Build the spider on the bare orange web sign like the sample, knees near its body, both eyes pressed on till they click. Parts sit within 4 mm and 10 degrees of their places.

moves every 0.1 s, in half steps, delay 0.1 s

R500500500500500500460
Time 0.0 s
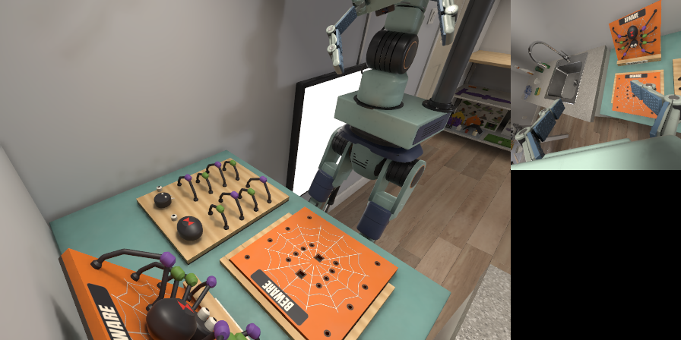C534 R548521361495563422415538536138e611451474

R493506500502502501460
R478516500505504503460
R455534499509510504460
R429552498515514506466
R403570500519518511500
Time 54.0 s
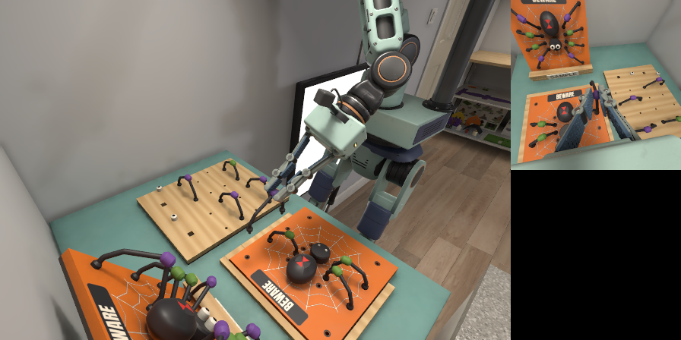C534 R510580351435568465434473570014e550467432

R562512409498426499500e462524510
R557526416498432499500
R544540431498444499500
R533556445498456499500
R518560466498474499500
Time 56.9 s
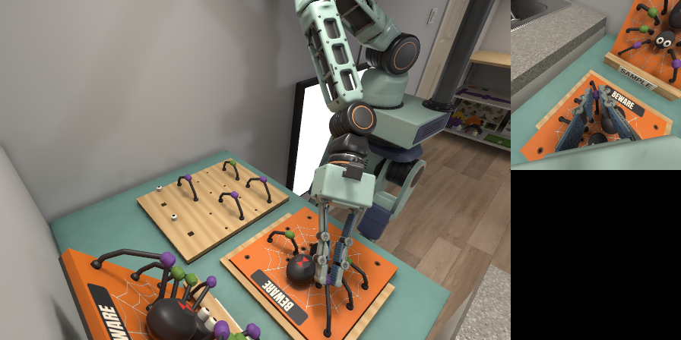C534 R529602323479568430404474503015e526491429

hold
R501496498
R503488499
R505476503
R500458514501496498500
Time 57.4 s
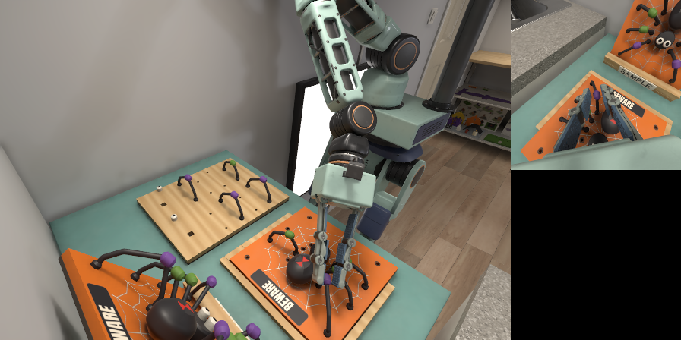C534 R529601322479568430404474503025e526491429

R489448527502490497500
R471454543503484495500
R454470558506478492500
R436488573507474490500
R426498585510470490500
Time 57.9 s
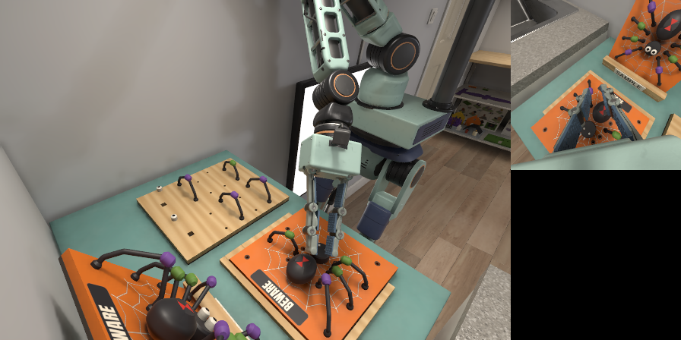C534 R524591331489571430403477492025e530480443

R423500588510468490500
R422500587510468492500
R421502589510466492500
R423502588513466492500e476530525
R424502587513468492500e474534514
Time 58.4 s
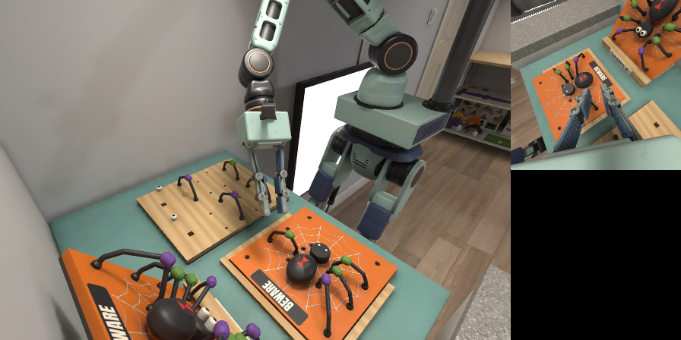C534 R506590353513576436407486465025e526482459

R426502585513470495500e473538504
R433504578512472496500
R446508562509476497500
R460518545507482497500
R473528530506488499500
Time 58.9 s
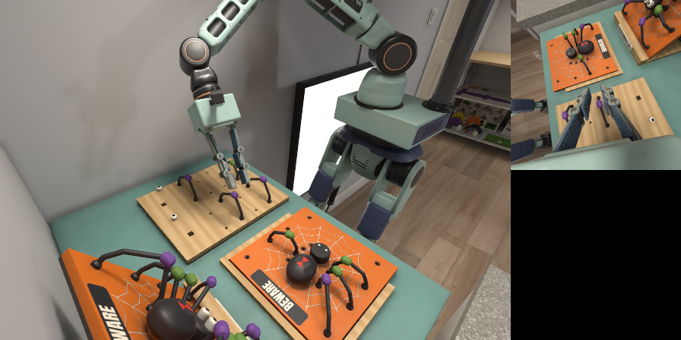C534 R486591378534581453421497438025e519492461

R488526514504492501500
R498518503
R501510498500500500500
hold
R498500499
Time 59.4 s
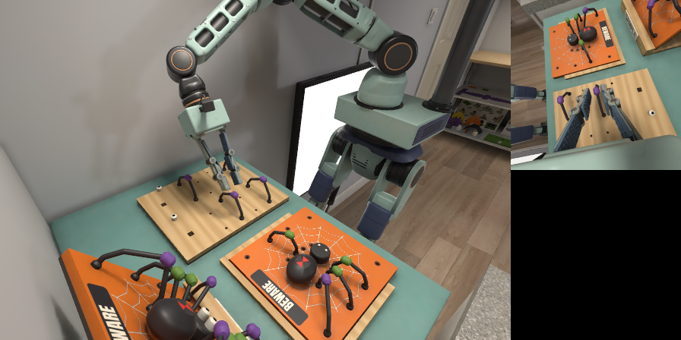C534 R482596382538582457426500433025e516497460

hold
hold
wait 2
R503504499500500500504
R505510496
R509518494
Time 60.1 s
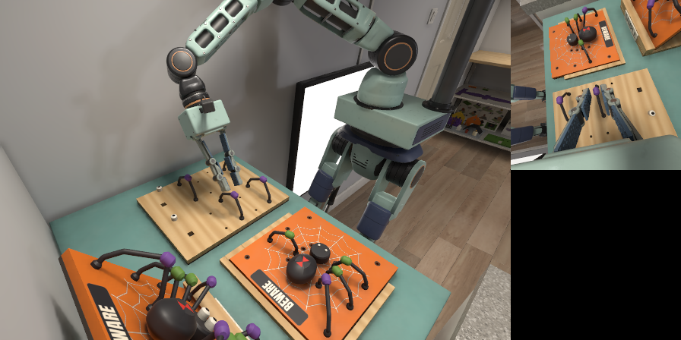C534 R482597382538582457425500433027e516497460

R512524489
R510522490
R507514493
R504506498500502500500
R501502498
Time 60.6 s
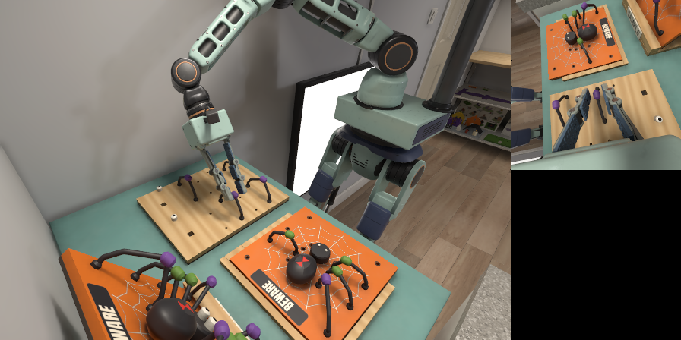C534 R485602379538582457425500433029e515499458

hold
hold
R500500500500500500480
hold
hold
hold
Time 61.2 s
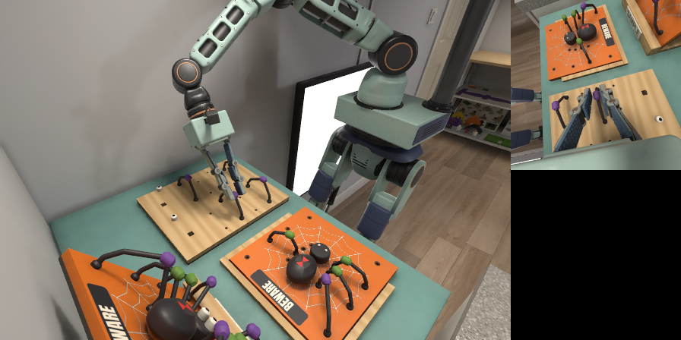C534 R485602379538582457425500434021e515499458

hold
hold
R500498500
R500488500
R500474500500498500500
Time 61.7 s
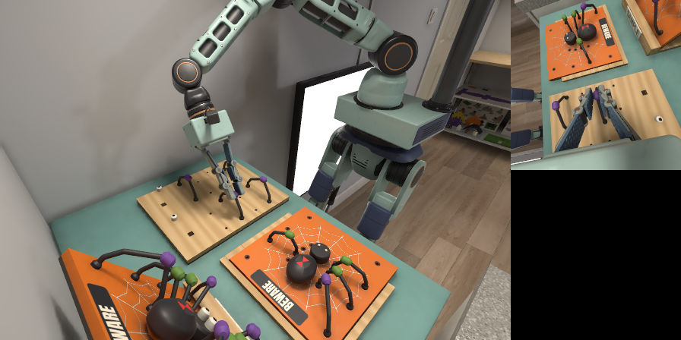C534 R485601379538582457425500434014e515499458

R506450499500492500500
R512432493500482500500
R521426487500466500500e506488477
R530436484501450498500e497508462
R537460481501436498500e492528441
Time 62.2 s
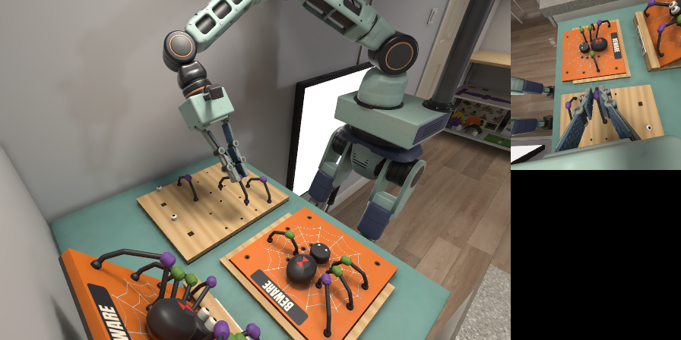C534 R488586378544582464438499421014e518494456

R542480478501426498500
R546494475500422500500
R547500477500422500500
R546502478500424500500
R545502477500422500500
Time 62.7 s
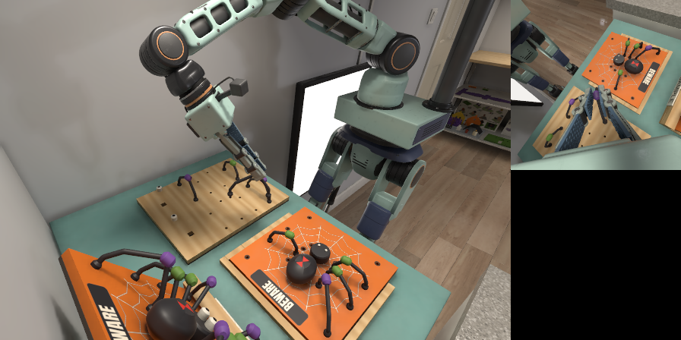C534 R499581372557582501502500400014e517503436

R543502476502422501500
R546502475503422499500
R543502476501424498500e538518427
R543502476500420500500e540506438
R543500476500420500500
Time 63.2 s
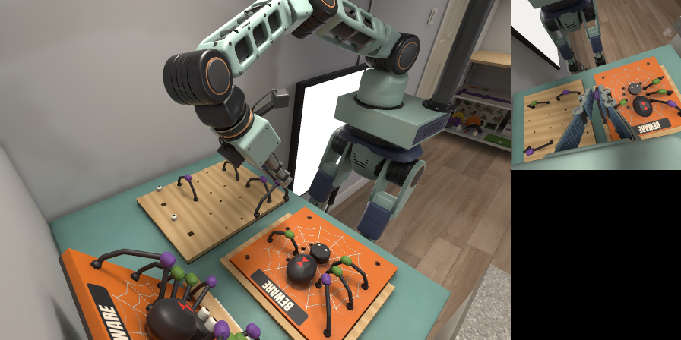C534 R511582365542582540569500427014e525510413

R543498476500422500500
R541500475500422500500
R540500476500424500500
R541500475498424499500e537468481
R542500473498424499500e531468490
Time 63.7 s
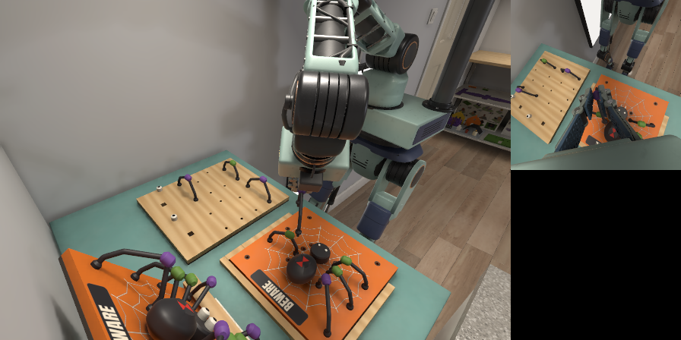C534 R522582358504581558600501492014e537505401

R542500473498422499500e532466492
R540500474500424500500e531464497
R540498474500426500500e528462502
R540498474498426499500e523462508
R542500473498424499500e520462513
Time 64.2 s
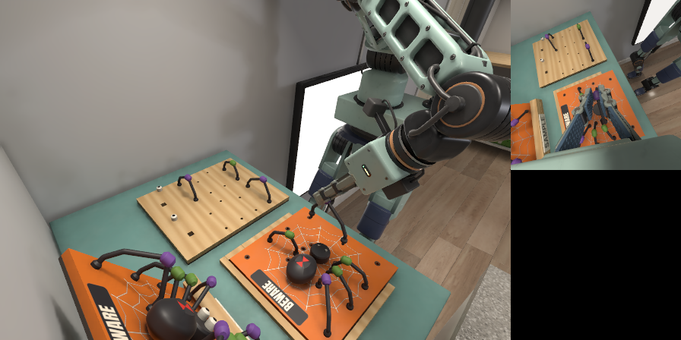C534 R533582350464581546580500561014e545496399

R542500473500424500500e518464517
R541506472501426498500e513468516
R540516474501430498500e506474516
R532532478498440499500e498488511
R527546482498452499500
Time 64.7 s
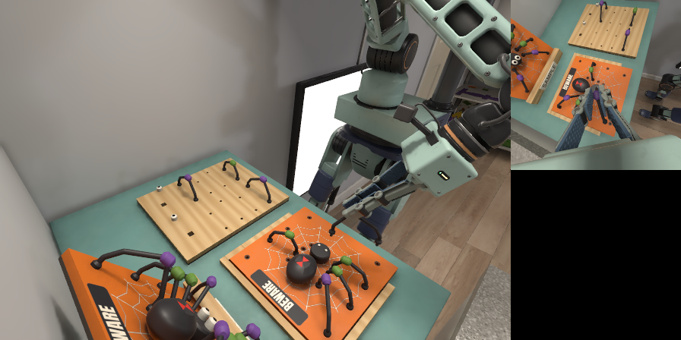C534 R544584343443581513522500598014e550487403

R518554488499468497500
R509552494501484498500
R504540498500494500500
R503526499
hold
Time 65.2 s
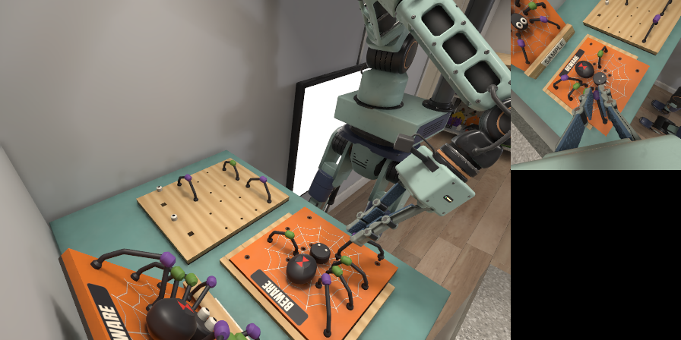C534 R547596340442581501501500600014e549490401

R497502501
hold
R500500500
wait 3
R500502500
R502504501
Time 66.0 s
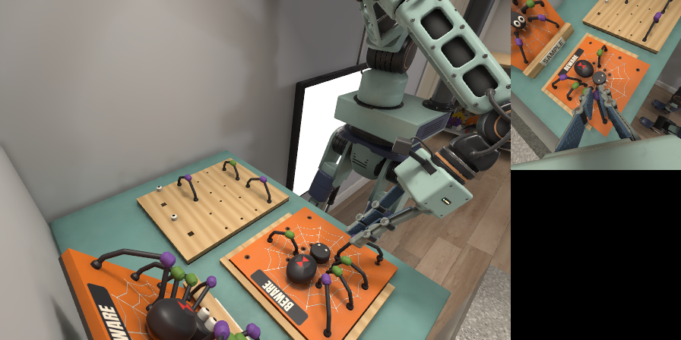C534 R547597340442581501501500600014e549491400

R502506501
R500510500
R500512500
R500512500
R500512500e492512497
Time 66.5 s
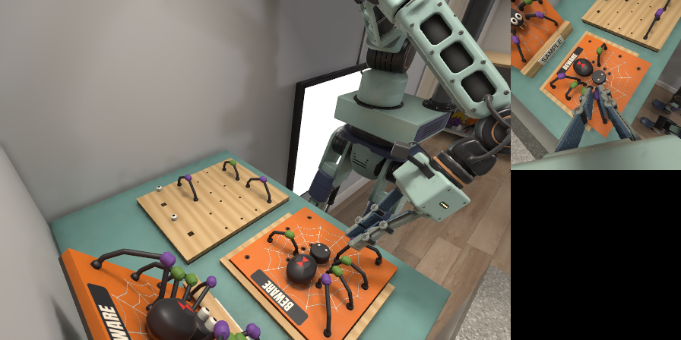C534 R547600340442581501502500600014e549492399

R500512500
R500508500
hold
hold
hold
R500500500500500500510
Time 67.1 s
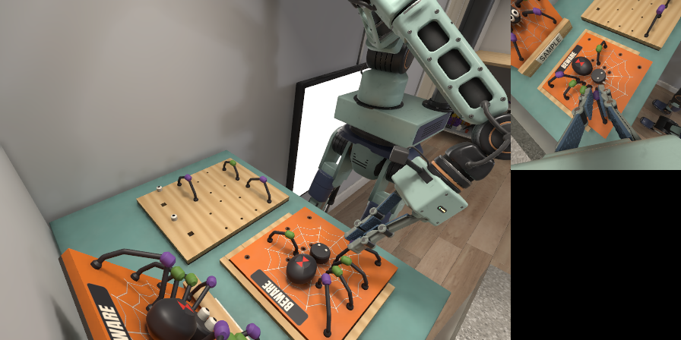C534 R547602341442581501501500600014e548494398

hold
hold
hold
R500496500
R500486500
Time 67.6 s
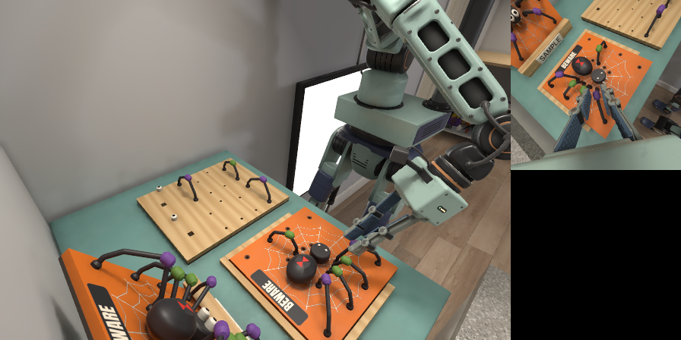C534 R547601341442581501501500600025e548494398

R498474503
R489464512497504501500
R479464527494508501500
R461478546492514502500
R446492565489522502500e476472549
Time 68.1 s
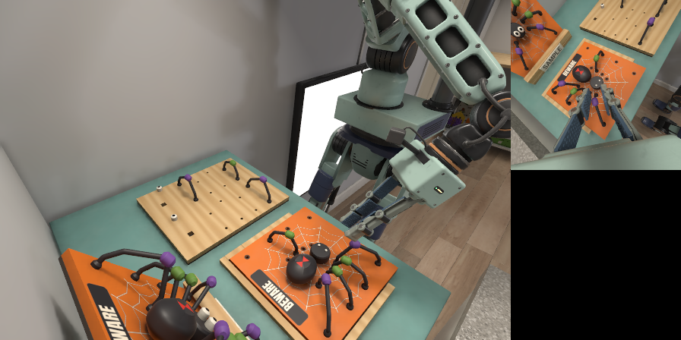C534 R544594345441581500505503600025e548488404

R431498584487528505500e472472559
R426500595484530509500e479468563
R424500598484532509500e485468562
R422500597484534509500e487470561
R418500599485534512500e490474558
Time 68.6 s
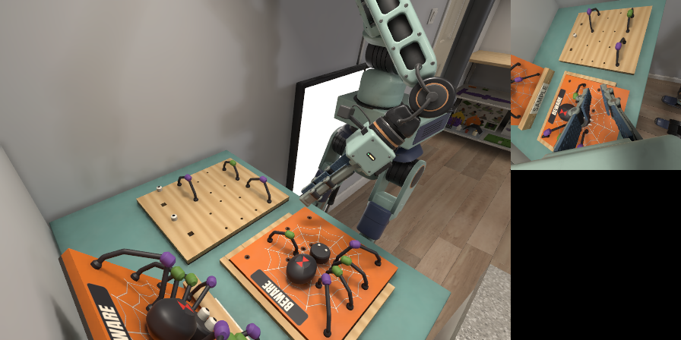C534 R526594369437578505531519593025e542479419

R421500599487532513500e490480554
R424498598487532513500e490482551
R420498600487534513500e491486549
R421500599488534514500e490492544
R424500594490532515500e487498540
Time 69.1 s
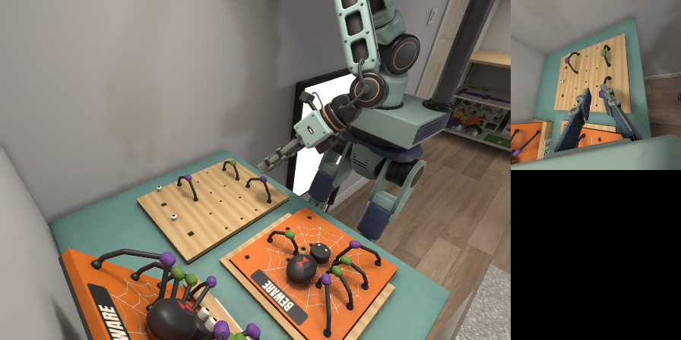C534 R504594397432571515554535576025e540473435

R433504585491530513500e485502533
R443510573492526512500e480510523
R461524551494518508500e472522510
R476532532498510506500
R488528514501504503500
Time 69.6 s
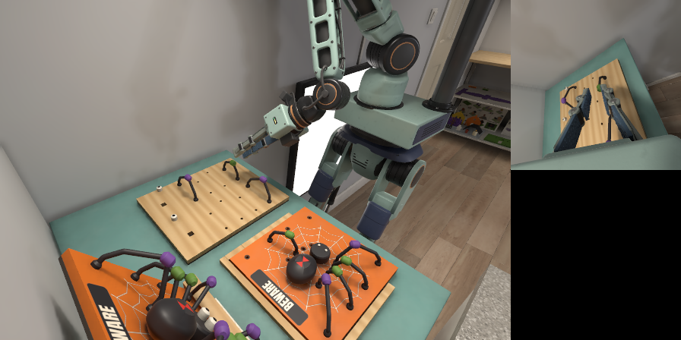C534 R490597416430566526566546559025e535475443

R498520503
hold
hold
R500500500
hold
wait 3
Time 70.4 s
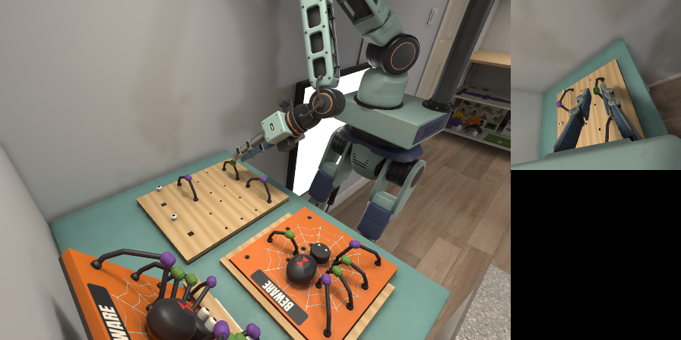C534 R489601417429565527566547559025e531479442

R497504501500502500504
R492508502
R485514504
R481516507
R482514505
R488512504
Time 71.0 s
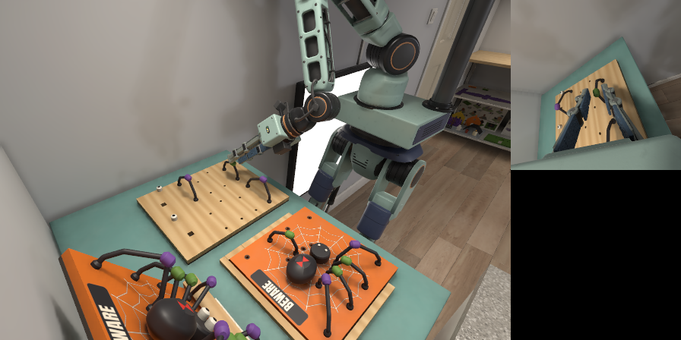C534 R486603418430565528566547558029e529481442

R493506503
hold
hold
R500500500
R500500500499500502480
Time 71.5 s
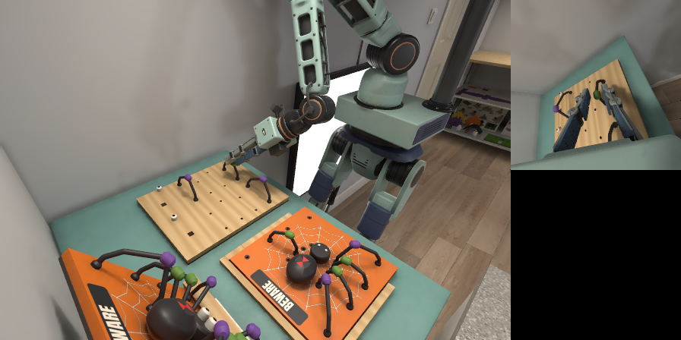C534 R484605418430565528566547558029e528483442

hold
hold
hold
hold
hold
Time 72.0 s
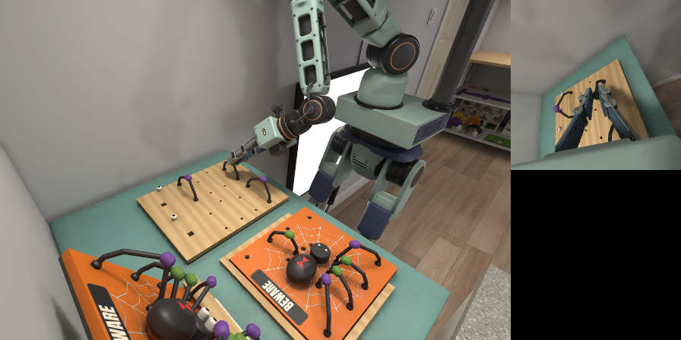C534 R484605418429565527566548558015e528483442

R500498500
R500488500
R501474498
R507448490
R516426477501502498500e547448513
R530418455501506498500
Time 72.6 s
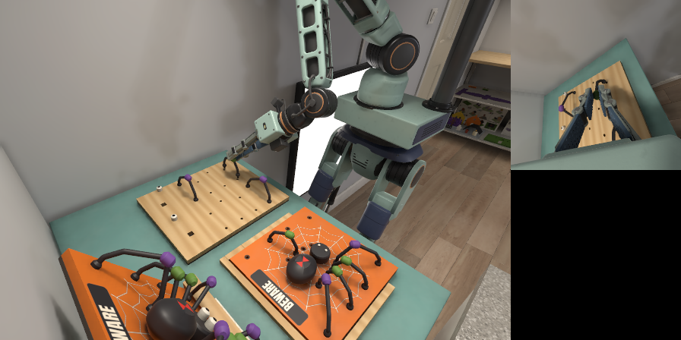C534 R484599418429565527566548558015e532478443

R541422436500510500500
R554444413502512501500
R563466400502512501500e506518434
R566486395500514500500e493538421
R570498393500514500500e496546410
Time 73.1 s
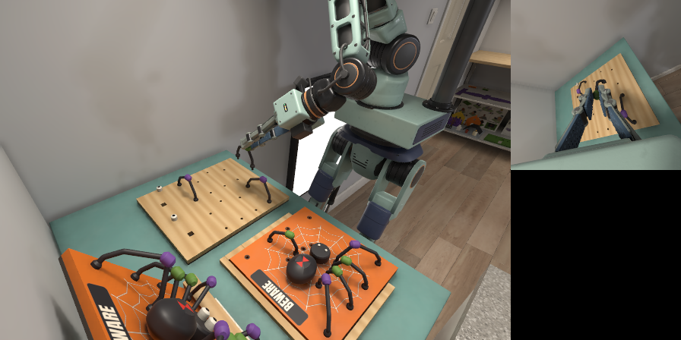C534 R497581398432565533571547553015e542471435

R571502391500514500500e502552405
R568506392500512500500e511556406
R565516397500512500500e516564405
R563530403500512500500e522570406
R553548418500510500500e523572416
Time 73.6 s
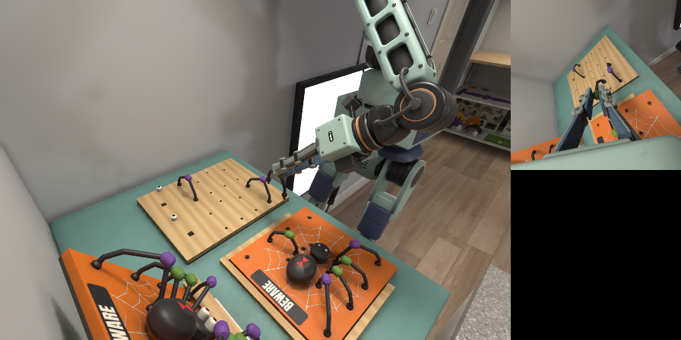C534 R515582369438566542578546543015e543486410

R539560439499506502500e519570433
R521564461
R511558481497500501500
R504542493
R498524499498500499500
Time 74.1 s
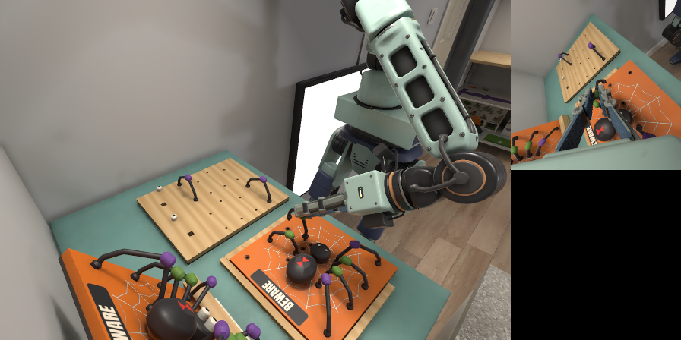C534 R525597354440565546580547538015e548504392

R497512501
hold
hold
hold
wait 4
R500504500
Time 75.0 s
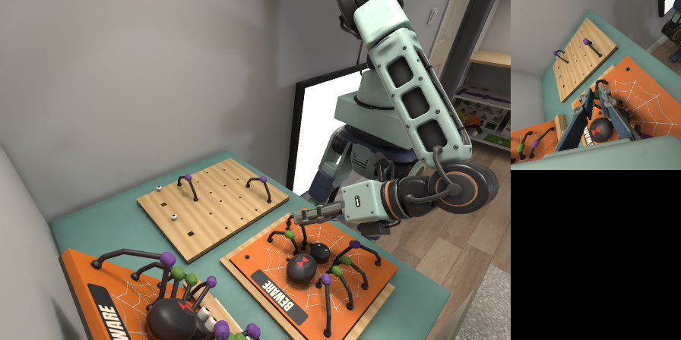C534 R524600354440566546580547538015e547505392

R498508499
R499510497
R501512498
R500512500
R500512500
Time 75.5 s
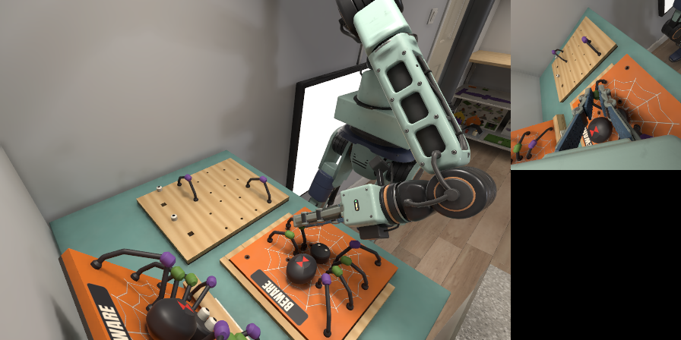C534 R524602354440566546580547538015e547507391

R500510500
R500508500
hold
R500502500
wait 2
R500502500500500500510
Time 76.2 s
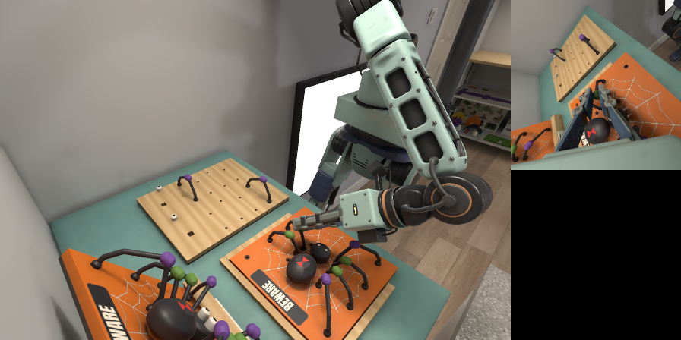C534 R524605354440566546580547538015e547508390

R500502500500500500506
hold
hold
R503494502
R506484506
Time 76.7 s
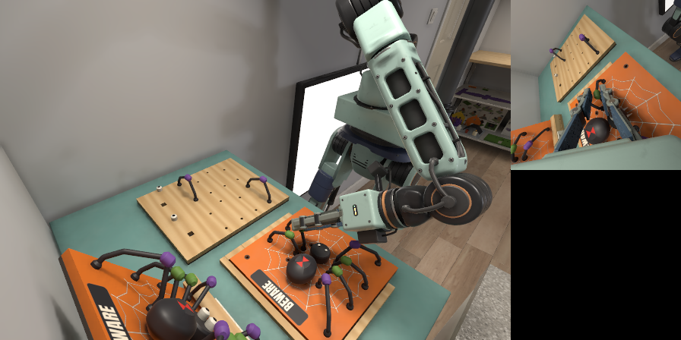C534 R524605354440566546580547538021e547508390

R506470516500498500500e493474517
R504456529500494500500e489456531
R495458547500490500500e485446543
R480470566500488500500e480442554
R465486580500484500500e476442564
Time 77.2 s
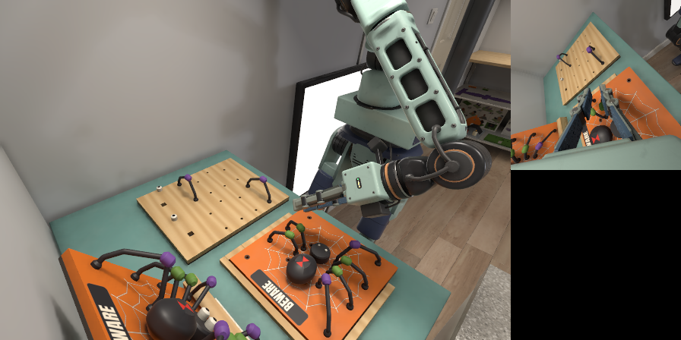C534 R525597360438566543578547541021e545499397

R453494591500480500500e475442572
R452498596500480500500e478446575
R455498591502482501500e485452572
R466502571503486499500e491466557
R473506554501490498500e492478540
